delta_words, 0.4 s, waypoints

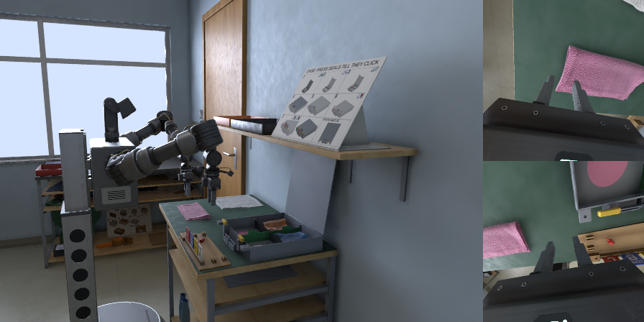R -132 458 1545, -3 100 6, 38 7 -92, 35. L -301 524 1925, 6 99 -12, 38 -14 -91, 35. Base. Camera 1381, 0 17 99, 100 -1 0

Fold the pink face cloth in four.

R right 0 L right 3 down 57 near 17 tipnear 2 ccw 1
